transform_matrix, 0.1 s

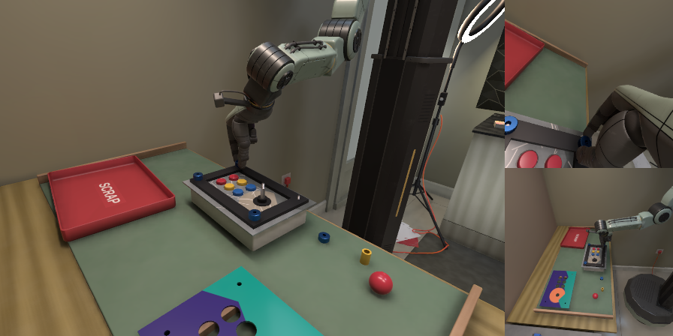R 533 219 894, 0 0 -100, 8 -100 0, 6, tips 19 37 148, 21 73 150, 8 52 77, -13 50 69. Base. Camera 688 860 1166, -26 -87 -41, -96 27 3
matrix: 0.997 0.076 0.000 0.533 0.076 -0.997 -0.002 0.219 -0.001 0.002 -1.000 0.894; gripper: 0.006; thumb: 0.019 0.037 0.148; index: 0.021 0.073 0.150; middle: 0.008 0.052 0.077; ring: -0.013 0.050 0.069
base: 0.000 0.000 0.000

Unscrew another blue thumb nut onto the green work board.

matrix: 0.989 0.148 0.000 0.532 0.148 -0.989 -0.002 0.219 0.000 0.002 -1.000 0.894; gripper: 0.000; thumb: 0.020 0.049 0.145; index: 0.023 0.060 0.146; middle: 0.008 0.053 0.076; ring: -0.013 0.051 0.068
